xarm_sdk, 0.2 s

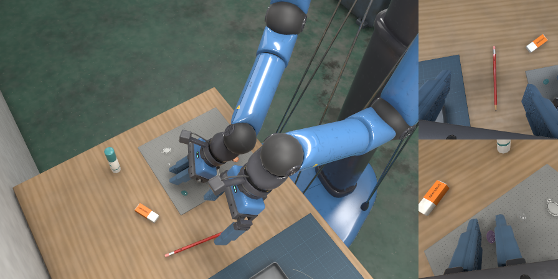R 554 33 32, 67 -24 -70, -34 -94 0, 21. L 532 238 179, 53 -5 -85, -21 -98 -7, 94. Camera 684 553 1019, -22 -50 -84, -91 41 -1
right.set_servo_cartesian([553.7, 33.4, 32.4, 180.0, -45.3, -19.8])
right.set_gripper_position(193)
left.set_servo_cartesian([531.9, 238.1, 178.6, -175.0, -32.0, -14.5])
left.set_gripper_position(850)

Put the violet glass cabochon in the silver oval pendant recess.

right.set_servo_cartesian([553.6, 33.4, 31.8, 179.9, -45.3, -19.7])
left.set_servo_cartesian([532.0, 238.1, 178.6, -175.0, -32.0, -14.5])
